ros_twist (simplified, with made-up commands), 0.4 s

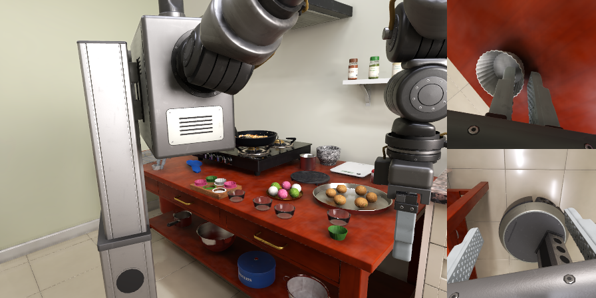R 281 -462 224, 1 1 -100, -82 -57 -1, 92. L 100 877 18, -28 18 -94, 79 -51 -33, 16. Base. Camera -104 -727 451, 34 91 -21, 93 -36 -4

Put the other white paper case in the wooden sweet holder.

right_twist: {linear: {x: 0.000, y: 0.000, z: 0.000}, angular: {x: 0.00, y: 0.00, z: 0.00}}
right_gripper: {position: 0.092}
left_twist: {linear: {x: 0.000, y: -0.001, z: -0.002}, angular: {x: 0.00, y: 0.00, z: 0.00}}
left_gripper: {position: 0.009}
cmd_vel: {linear: {x: 0.000, y: 0.000}, angular: {z: 0.000}}
